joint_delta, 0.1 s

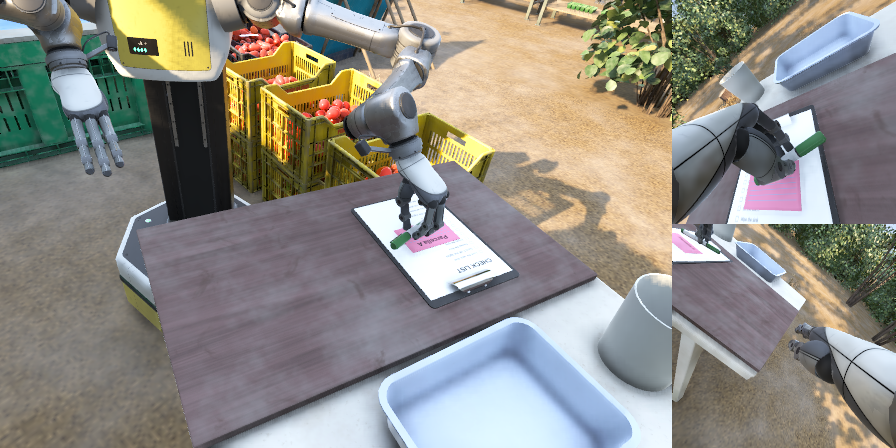R joints 89 57 -76 131 -118 70 -105, 469 -60 166, 0 0 -100, 90 43 0, 40, tips 30 104 102, 29 155 104, 5 166 110, -19 156 105. L joints 27 80 -38 111 41 -75 85, 606 542 84, 1 0 -100, -75 -67 -1, 11, tips 16 -37 134, 25 -64 135, 7 -64 135, -11 -46 60. Torso joints 587. Camera 1259 259 635, -76 15 -63, 11 99 9

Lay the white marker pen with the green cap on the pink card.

R501500500499502500499499t500500500i500501500m500499501 L436569511507518590489489t499490497i499505498m500505498r500500500 T499
